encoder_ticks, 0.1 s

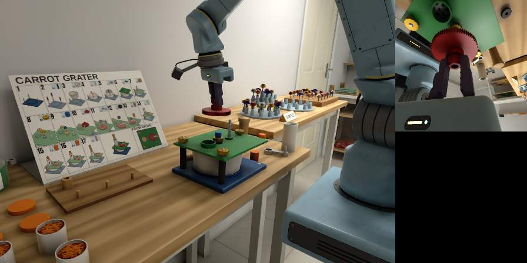R joints -70 28 -65 114 0 71 91, 439 123 211, -7 -15 -99, 91 -42 0, 19. Torso joints 507. Camera -3 691 328, 64 -72 -28, -75 -67 2
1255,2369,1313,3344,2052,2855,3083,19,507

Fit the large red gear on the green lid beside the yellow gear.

1304,2369,1301,3391,2071,2806,3070,11,507
